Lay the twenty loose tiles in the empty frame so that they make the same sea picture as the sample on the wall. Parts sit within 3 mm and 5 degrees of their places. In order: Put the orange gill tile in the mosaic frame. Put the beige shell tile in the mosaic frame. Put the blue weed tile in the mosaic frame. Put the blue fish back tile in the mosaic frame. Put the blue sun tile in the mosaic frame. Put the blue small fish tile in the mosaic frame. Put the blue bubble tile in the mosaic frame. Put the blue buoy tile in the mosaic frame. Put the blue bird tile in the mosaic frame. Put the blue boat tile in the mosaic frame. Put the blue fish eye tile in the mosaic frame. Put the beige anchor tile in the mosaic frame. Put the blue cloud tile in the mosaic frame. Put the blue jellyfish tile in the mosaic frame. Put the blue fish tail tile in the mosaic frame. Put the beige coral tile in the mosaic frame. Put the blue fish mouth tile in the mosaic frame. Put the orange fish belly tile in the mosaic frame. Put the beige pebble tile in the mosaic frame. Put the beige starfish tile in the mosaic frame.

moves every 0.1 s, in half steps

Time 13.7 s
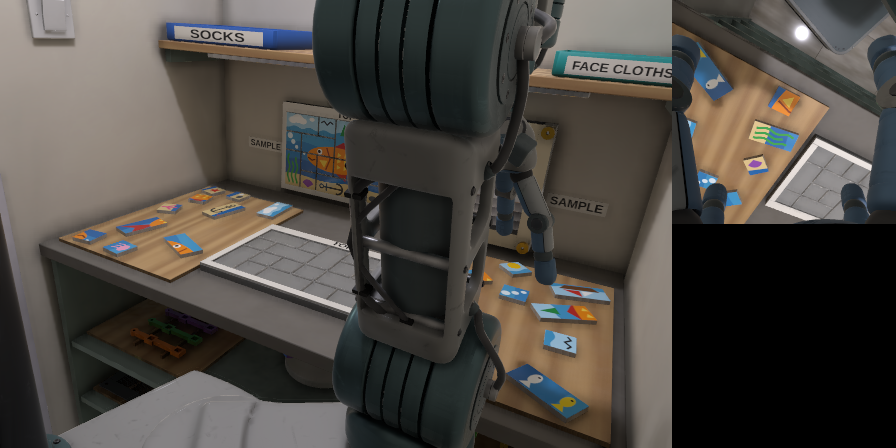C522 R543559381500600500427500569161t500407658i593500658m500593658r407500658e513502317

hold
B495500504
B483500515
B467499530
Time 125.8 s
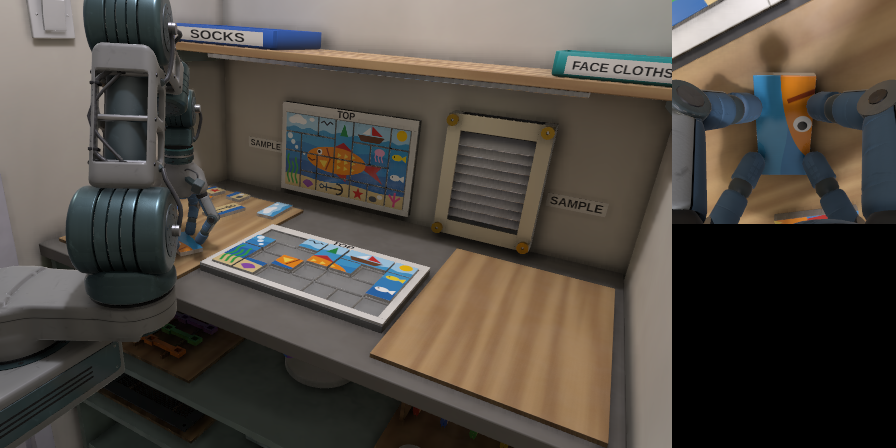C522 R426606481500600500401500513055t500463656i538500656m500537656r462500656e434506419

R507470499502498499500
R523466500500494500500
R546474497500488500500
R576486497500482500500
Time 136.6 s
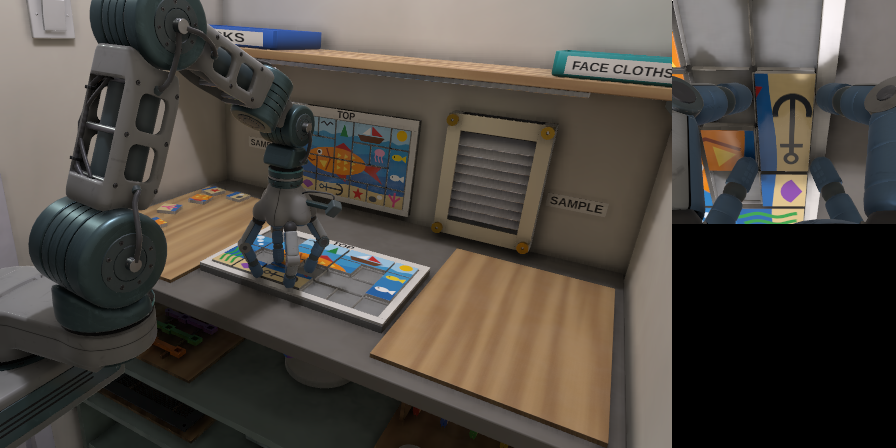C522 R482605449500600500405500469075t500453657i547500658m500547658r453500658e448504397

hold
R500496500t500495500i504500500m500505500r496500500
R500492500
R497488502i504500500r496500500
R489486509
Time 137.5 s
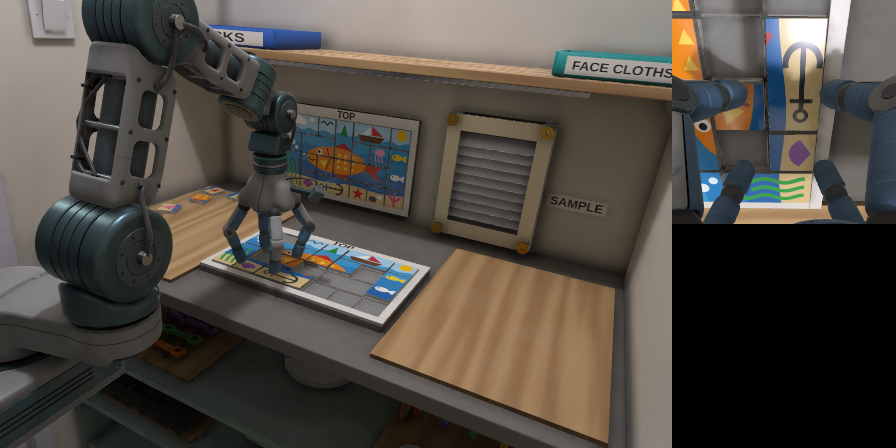C522 R472601458500600500405500469084t500448657i551500658m500551658r449500658e445503399

R402498599e486512564
R407498611500498500500
R422500622
R441502632501498502500
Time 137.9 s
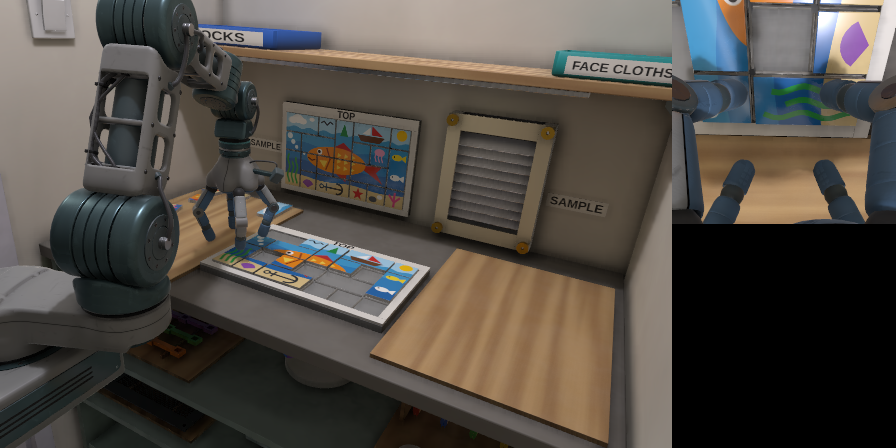C522 R453601480501600500405501468084t500448657i551500658m500551658r449500658e442506416

R470502640501498502500
R497502642
R525506643
R547510638502498499500
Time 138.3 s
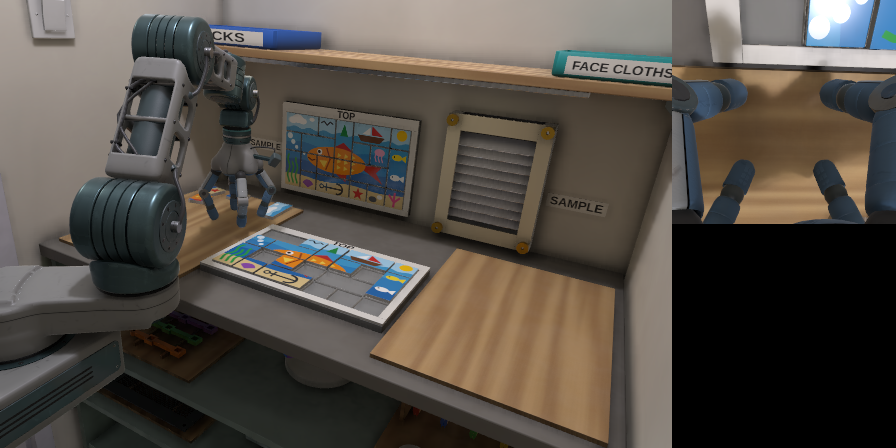C522 R451602510500600499406500467084t500448657i551500658m500551658r449500658e441515442

R561514630
R564518618503498500500e524582608
R558518594
R549516569
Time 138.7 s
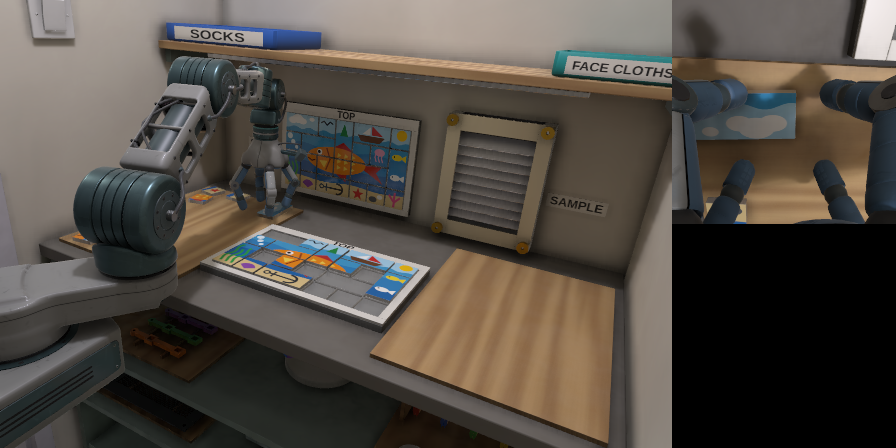C522 R462605534499600499406499466084t500448657i551500658m500551658r449500658e445531465

R530508542
R517502522
hold
hold
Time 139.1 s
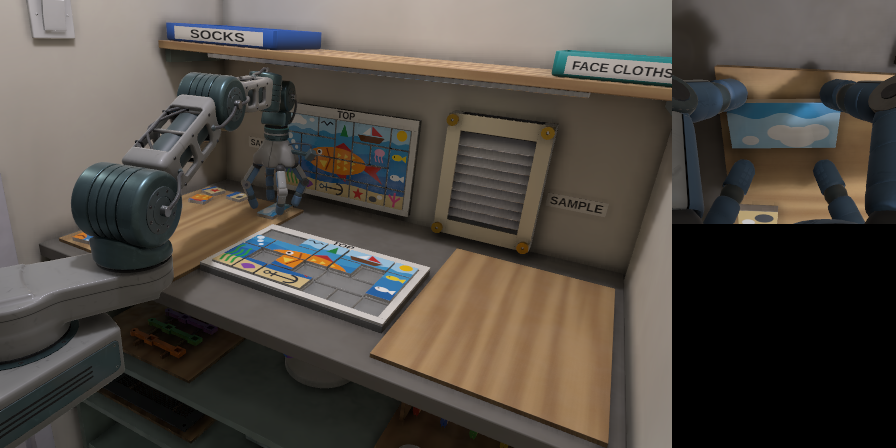C522 R467606540499600500406500466084t500448657i551500658m500551658r449500658e446536471

hold
R500506500500498500500
R500510500
R500512500
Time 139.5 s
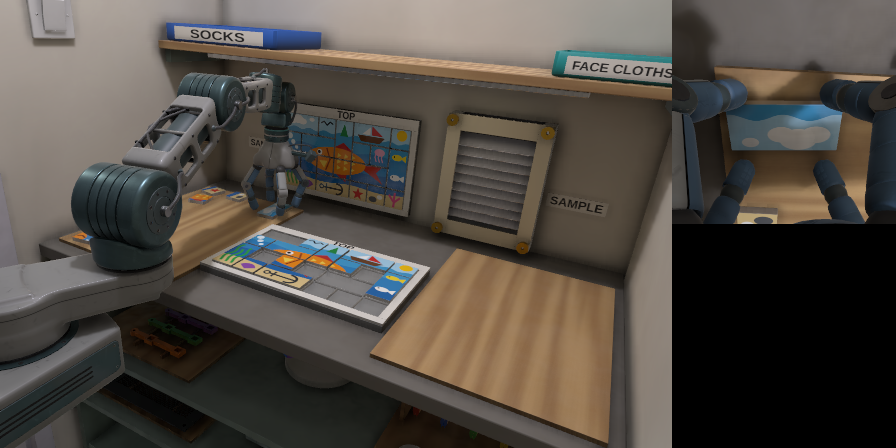C522 R466607540500600500406500465084t500448657i551500658m500551658r449500658e446537471

R500512500t500505500i495500500m500495500r505500500
R500510500
R501506502i495500500m500495500r505500500
Rt500505500i495500500m500494500r505500500
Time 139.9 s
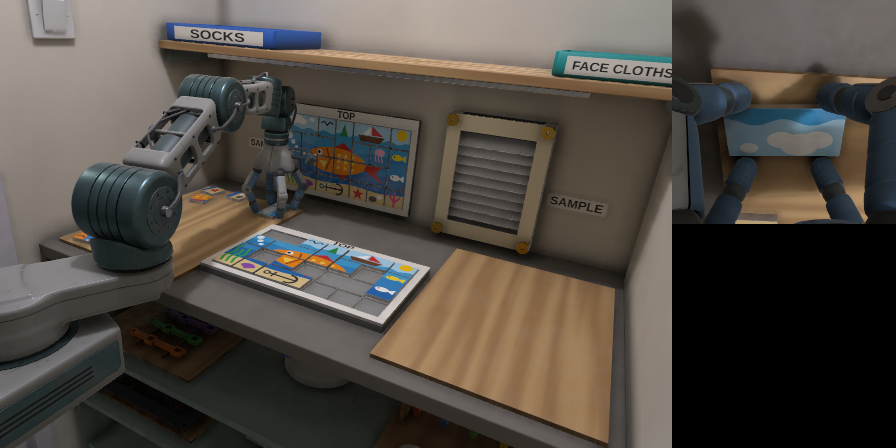C522 R466609540500600500406500465076t500453657i547500658m500547658r453500658e446537471

R502500499t500505500i495500500m500494500r505500500
Ri494500500m500494500r505500500
Rt500501500i498500499m500498499r502500499
Rt500506498i489500497m500489497r511500497
Rt500512497i480500494m500479494r520500494
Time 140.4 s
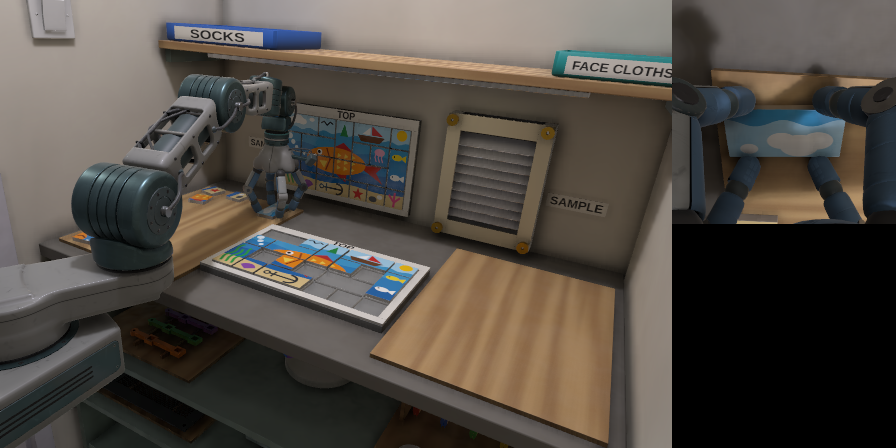C522 R467609540500600500406500465067t500457657i543500657m500543657r457500657e446537471

Rt500516495i474500491m500474491r526500491
R500500500t500512496i479500493m500479493r519500494
R500502500t500511497i481500494m500482494r518500495
R500500500t500512497i480500493m500480493r519500494
R500496500i479500493m500479493r520500494
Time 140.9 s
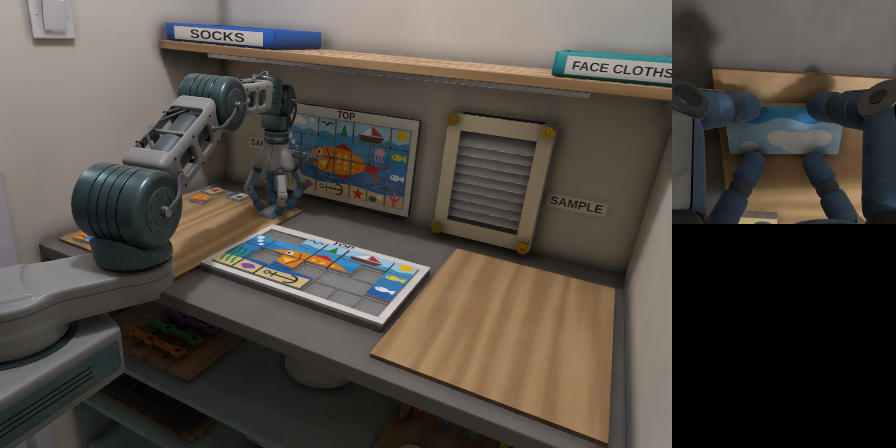C522 R466608540500600500406500465056t500462656i538500656m500537656r463500656e446537471

R500494500t500513496i478500492m500478492r521500492
R500492500
R500494500499502498500
R498496497499508498500
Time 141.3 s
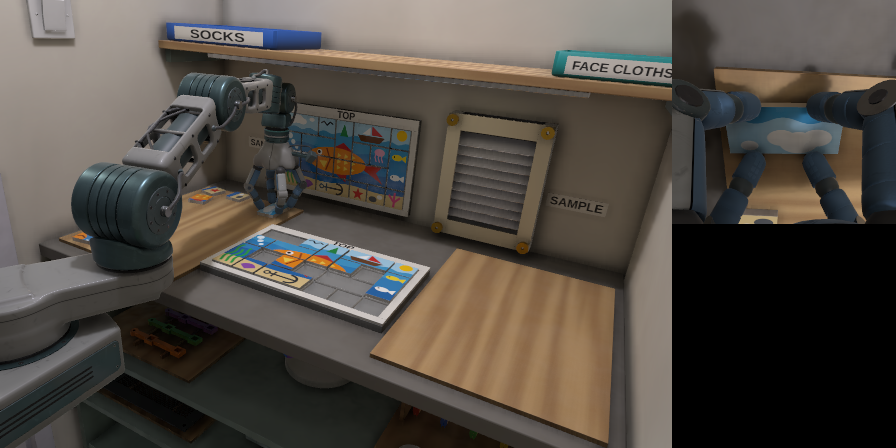C522 R467607540500600500406500466056t500462656i538500656m500537656r464500656e446537471

R491498489500524500500
R487498477500548500500
R483490462500568500500
R476476450500584500500
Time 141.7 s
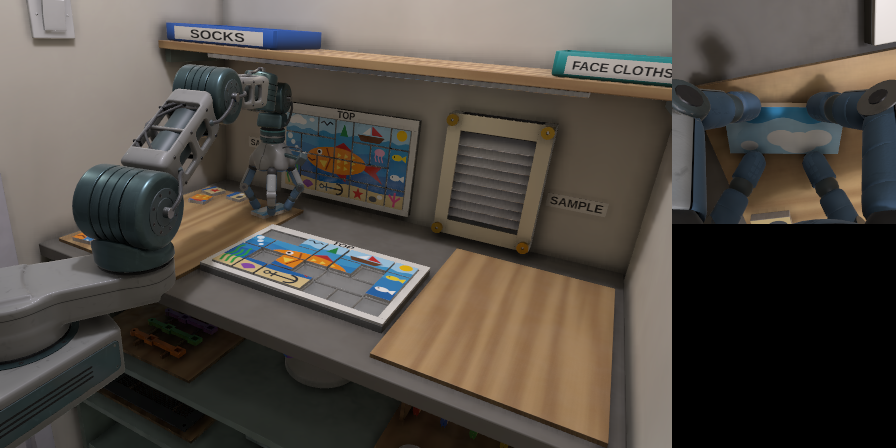C522 R464607536500600500400500496056t500462656i538500656m500537656r464500656e445532467

R475470438500592500500
R474474431500594500500e494450434
R480484429500594500500
R491488426500594503500
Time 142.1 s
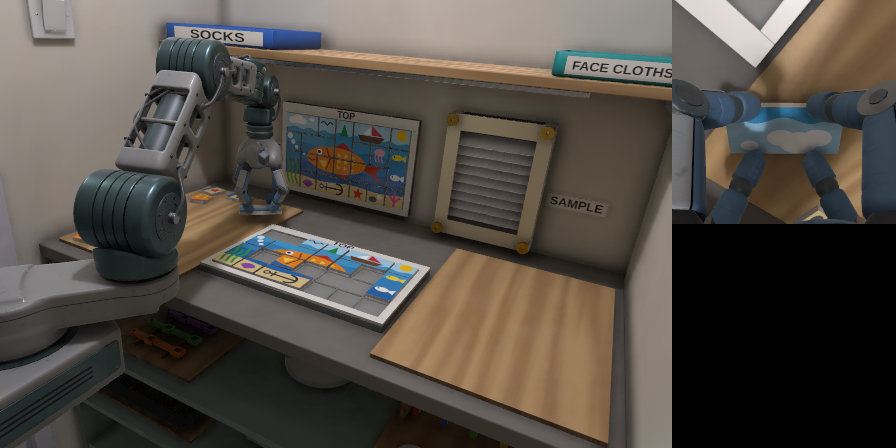C522 R459602522501600501419500559056t500462656i538500656m500537656r464500656e443520453

R506492427500590503500
R521496430498580501500
R534498436498560501500
R544500443498536501500
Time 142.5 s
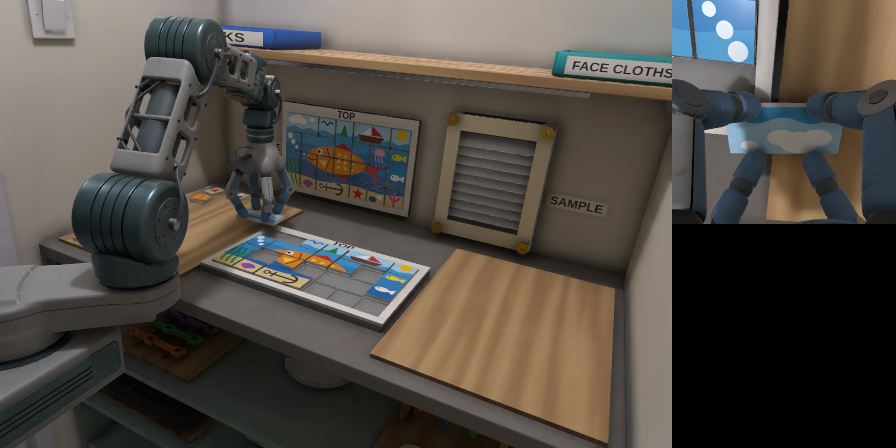C522 R463601508501600501464500593056t500462656i538500656m500537656r464500656e445513441

R551502448498516501500
R554504453
R548506460
R539508469
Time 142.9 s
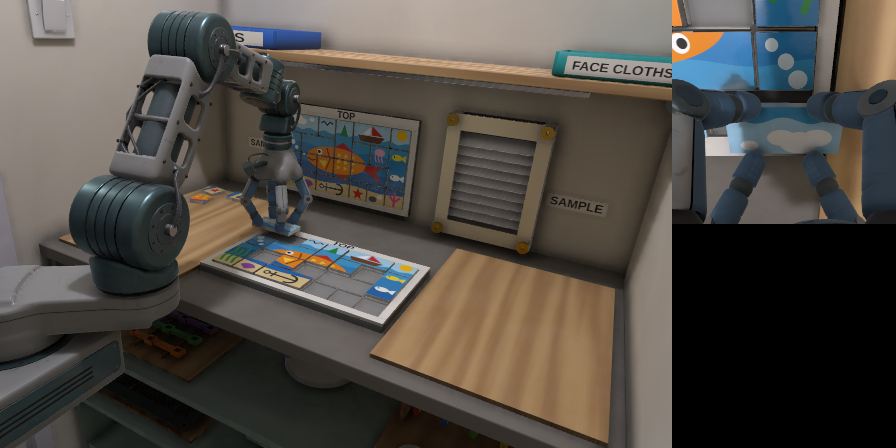C522 R473602498500600500470500596056t500462656i538500656m500537656r464500656e449512434

R526508482
R515506490
R506502495
hold
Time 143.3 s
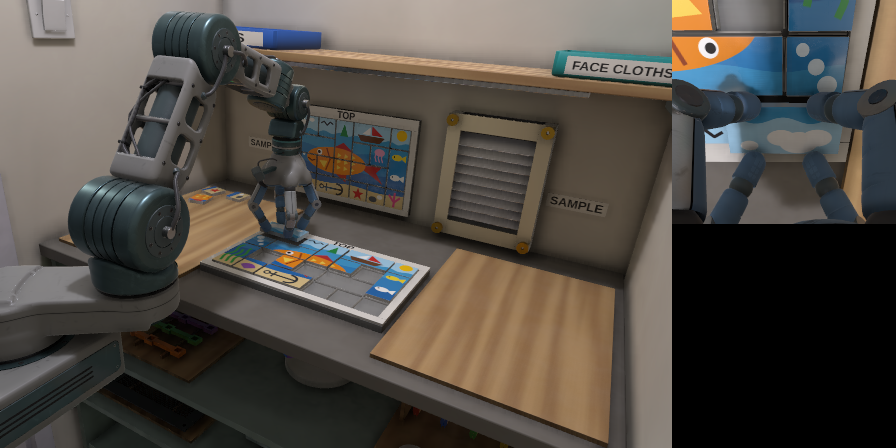C522 R477603495500600500470500595056t500462656i538500656m500537656r464500656e451512433

hold
hold
R498504501
R498510501
R498512501
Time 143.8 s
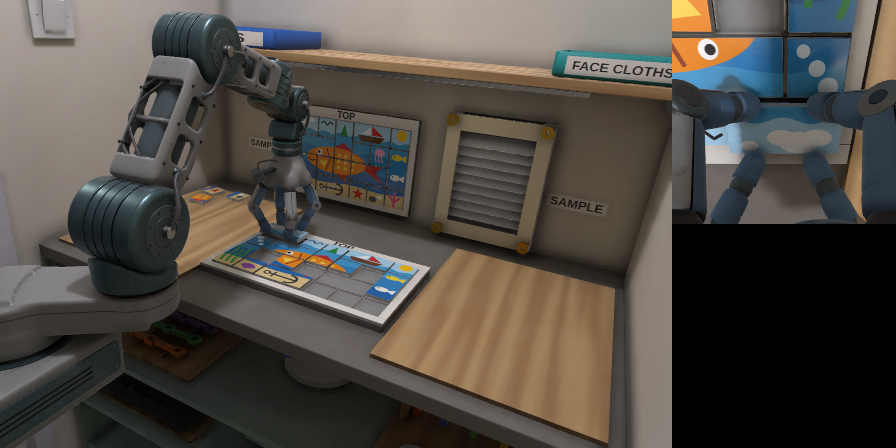C522 R477604495500600500470500595056t500462656i538500656m500537656r464500656e451512433

R500512500m500479492r520500492
R500508500t500508498i485500495m500486495r514500495
R500504500t500499500i498500499m500499499r501500499
Rt500492501i508500501m500508501r491500501
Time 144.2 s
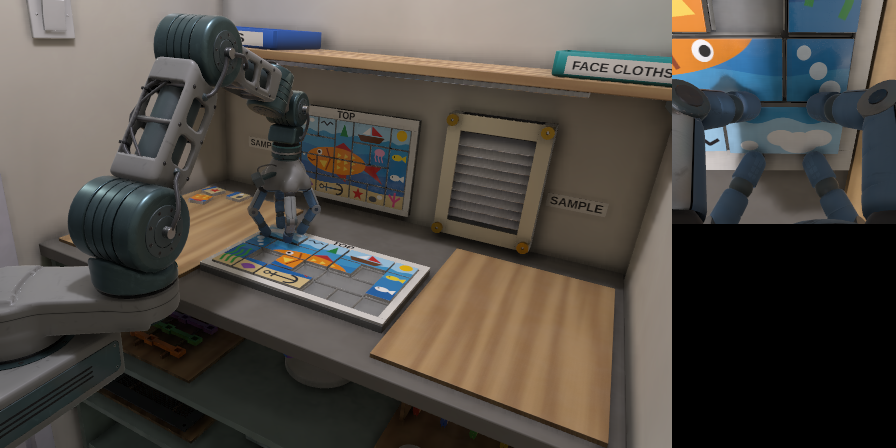C522 R477606495500600500470500595056t500462656i538500656m500537656r463500656e451513434

R500496500t500491501i509500501m500510501r489500501
Ri510500501m500511501
Ri505500501m500505501r495500501
hold
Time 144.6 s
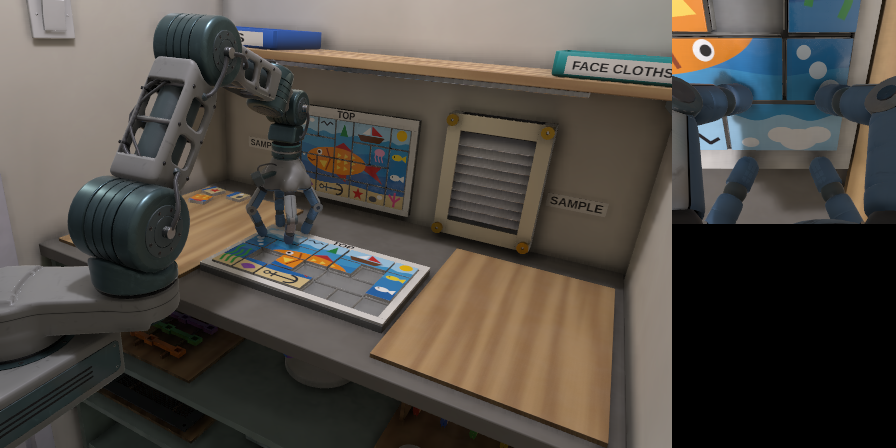C522 R477605495500600500470500595075t500453657i547500657m500547658r453500658e451513433

hold
R500496500t500504500i495500500m500495500r505500500
R499492498m500494500
R496486498500502500500t500504501i495500500r506500500
R488482497500504500500t500504501i495500500m500496500r504500500
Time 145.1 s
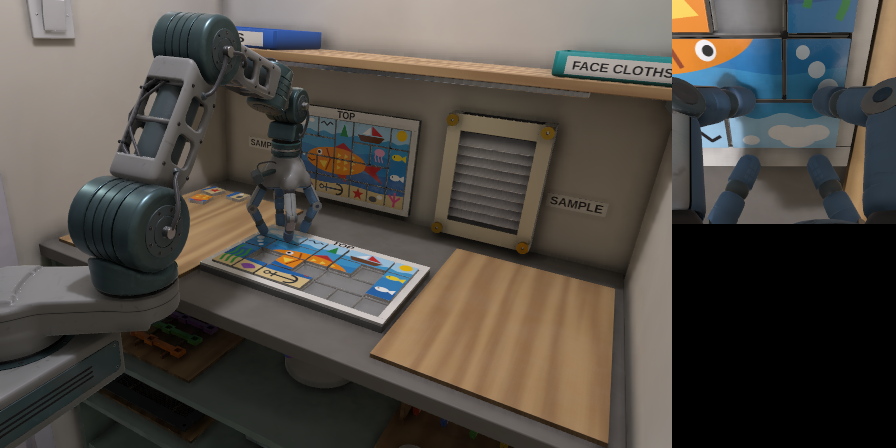C522 R477604495500600500471500596066t500457657i543500658m500542658r457500658e451512433

R467484493500512500500t500502500i496500499m500496499r504500499
R443488486500522500500t500508498i488500497m500487497r512500497
R415494475500530500500t500502500i499500500m500499500r501500500
R393498470500534500500
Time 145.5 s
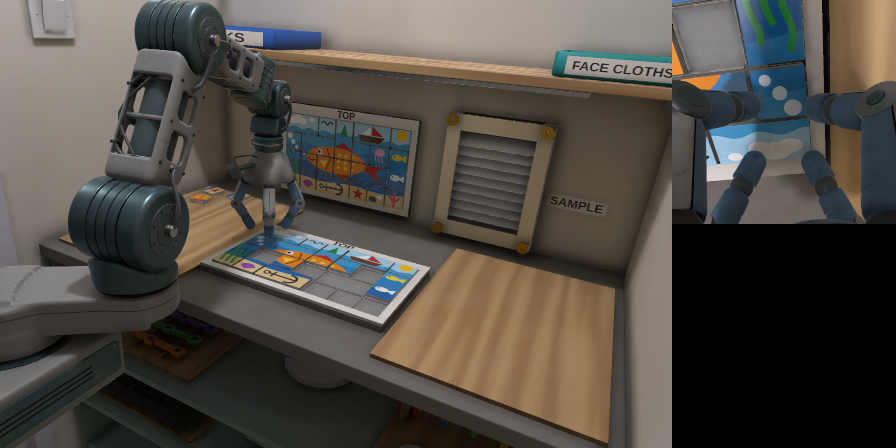C522 R466601492500600500485500599052t500463657i535500656m500534656r465500656e446508428

R380500467500536500500
R375500466498536501500t500499500e462484461
R373500464498536501500
R372500463500536503500
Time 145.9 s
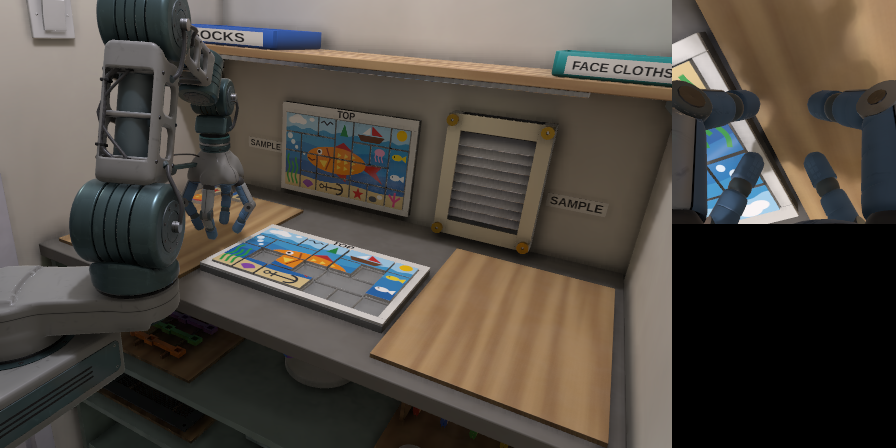C522 R440601485501600500511500599059t500461658i539500657m500539658r461500657e437504420

R370500464500536503500
R372500466498536501500
R376504468498536501500
R381508468500536503500
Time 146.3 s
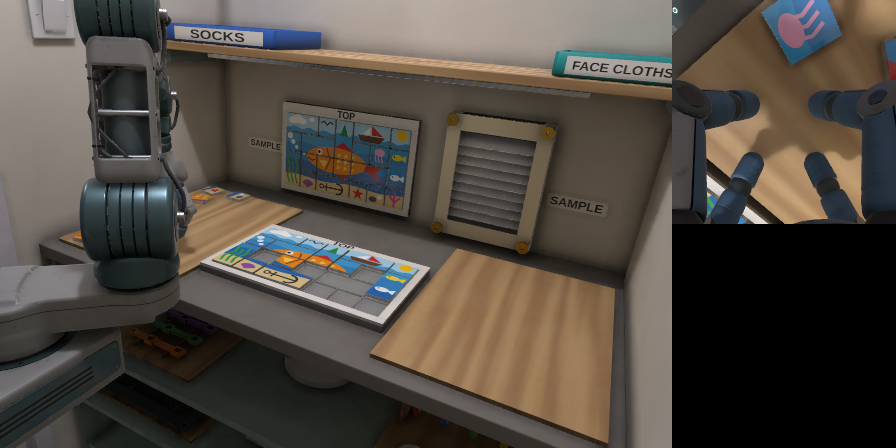C522 R414602477501600500536500593059t500461658i539500657m500539658r461500657e431502417

R403512474500532503500
R428512480500526503500
R456510489498518501500
R478506494500510500500
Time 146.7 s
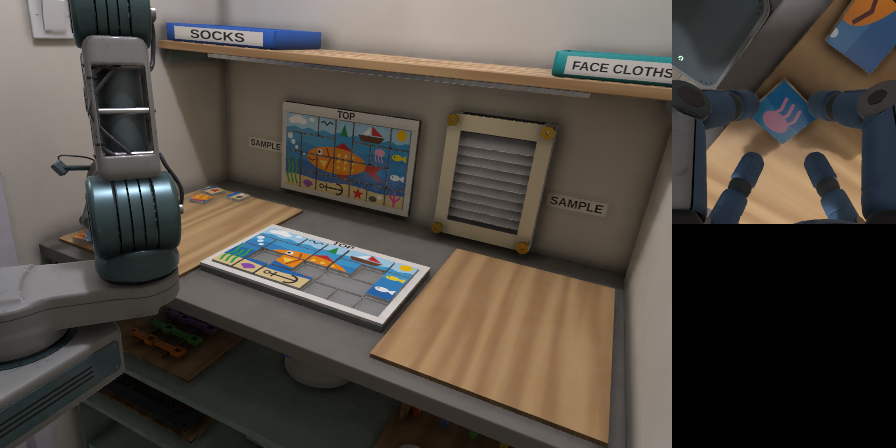C522 R398604473500600500554500584059t500461658i539500657m500539658r461500657e427501418

R493502498
hold
hold
hold
R500508500
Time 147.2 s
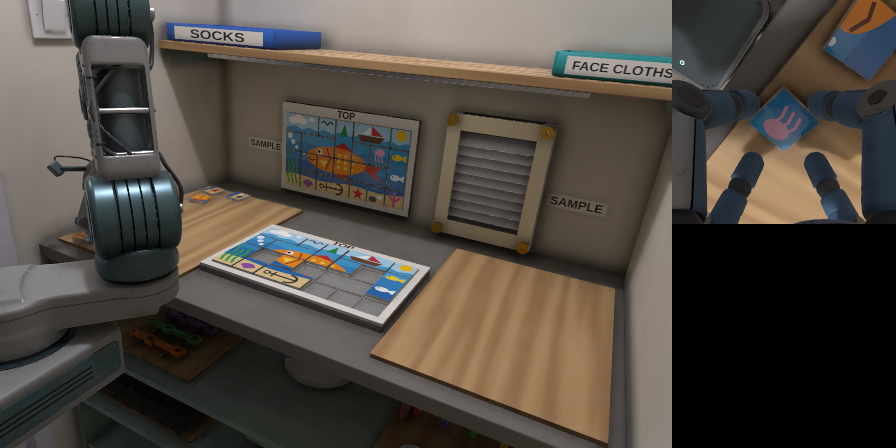C522 R397604472501600500555500584059t500461658i539500657m500539658r461500657e427501418

R498516501
R498520501
R500518500t500505500i495500500m500495500r505500500
R500514497
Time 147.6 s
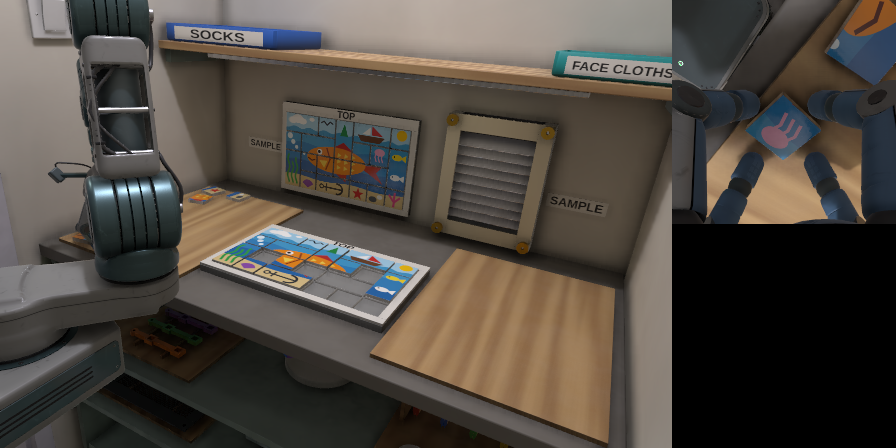C522 R397608472501600500555500584058t500461657i539500657m500538658r461500658e426502420

R500510500t500505500i495500500m500495500r505500500
Rt500505500i495500500m500495500r505500500
Rt500505500i495500500m500495500r505500500
Rt500505500i495500500m500495500r505500500
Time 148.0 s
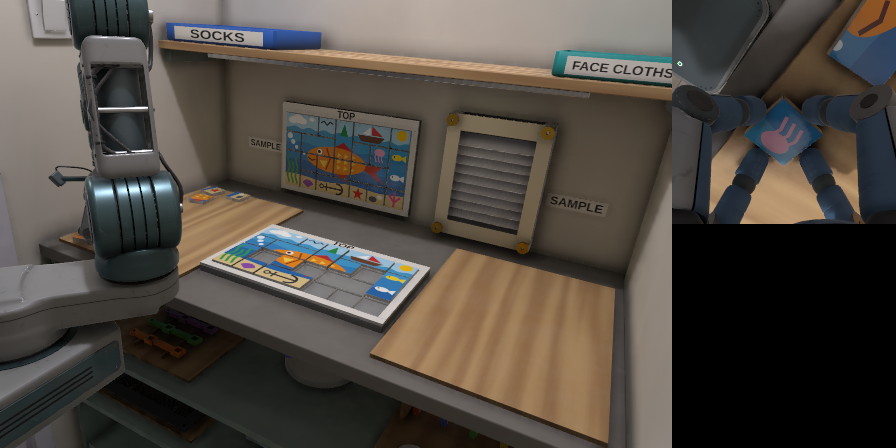C522 R397609472500600500555500584045t500468658i532500657m500532658r468500658e425502421

Rt500501500i495500500m500498500r505500500
Rt500504498i495500498m500494498r506500498
Rt500510496i486500494m500485494r515500494
R500500500t500516493i477500489m500476489r523500489
R500498500t500516493i476500488m500475488r524500488
R500496500i477500489
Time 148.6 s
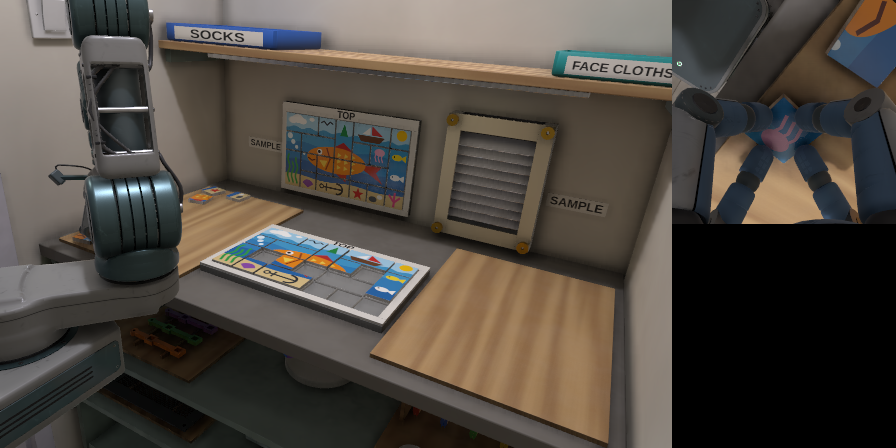C522 R397608473500600500555499584028t500476654i523500654m500523655r476500655e425502421

R499498498t500509497i485500494m500484493r517500493
R500496500t500508497i486500494m500486493
R500492500m500485493r516500493
R500488500t500509496i484500492m500484492r517500492
